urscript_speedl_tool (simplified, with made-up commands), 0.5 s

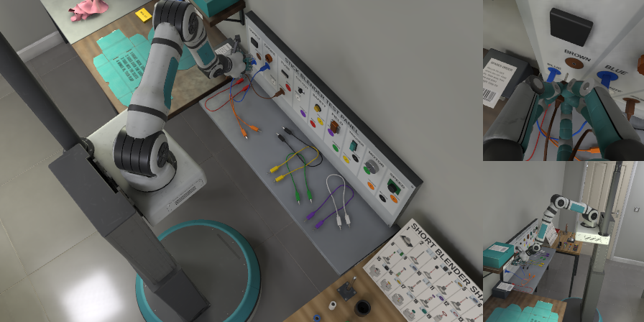R -87 1483 1188, 47 68 57, 22 54 -81, 7, tips 0 -11 144, 7 -3 142, 5 8 142, -4 14 145, -11 -9 145. Base. Camera 1692, -6 89 45, 100 7 0

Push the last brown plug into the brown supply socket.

speedl(in_tool([0.013, -0.001, 0.012, 0.05, 0.20, 0.02]), a=5)
rq_move(255)
set_thumb([0.000, -0.009, 0.007])
set_index([0.011, -0.002, 0.009])
set_middle([0.007, 0.009, 0.009])
set_ring([-0.008, 0.009, 0.011])
set_little([-0.013, -0.006, 0.011])
set_base([0.000, 0.000, 0.000])
